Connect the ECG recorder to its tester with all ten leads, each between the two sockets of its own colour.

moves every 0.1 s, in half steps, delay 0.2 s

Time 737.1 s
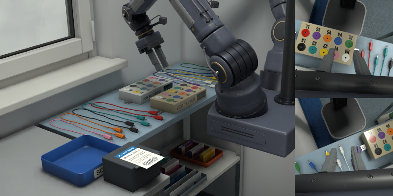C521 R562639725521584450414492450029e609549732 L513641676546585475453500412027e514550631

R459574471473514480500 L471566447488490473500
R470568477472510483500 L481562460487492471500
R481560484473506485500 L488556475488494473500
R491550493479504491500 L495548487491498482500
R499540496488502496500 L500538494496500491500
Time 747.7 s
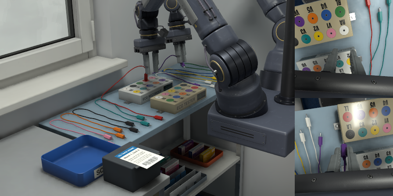C521 R533645721510597477433489426013e595550726 L504644685507599487418498443025e524542631

R467494508514474525500 L511512423475480479500
R467496508512474525500 L509514428476480477500
R469498509512476525500 L510518436477482474500
R474502510512478525500e515504511 L508522443479482474500
R474504510512478527500 L506524448479482472500
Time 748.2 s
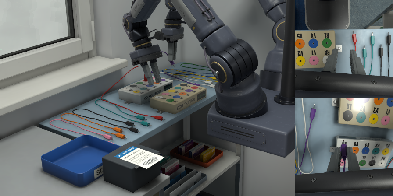C521 R523644724491599489457486411013e597548726 L507648664531590469431499428025e518545629

R477506507513478529500 L506528459479486472500
R482508505514480531500 L505534468479488472500
R486516503516486530500 L505538479479490472500
R491522504518490530500 L503544486481494473500
R496526500518496530500 L502546493488498481500
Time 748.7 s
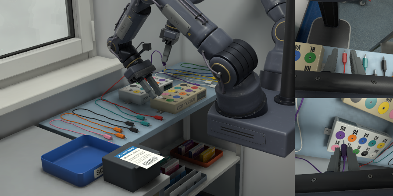C521 R516646726465594498481490402013e602547727 L509656651560568458443500418025e505561633

R501528497517500528500 L501542497494498489500
R502534495512502519500 L501524497
R500536496
R500524500
hold
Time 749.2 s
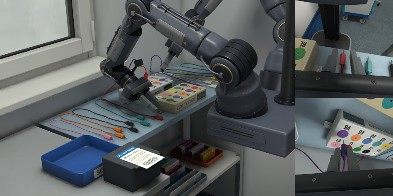C521 R515654726445583508485500401013e593543715 L509666650570555454445500416025e500573637

hold
hold
R502502499503500503500 L501510502
R502502499504500505500 L501522502500502500500
R502504499503500503500 L500526500
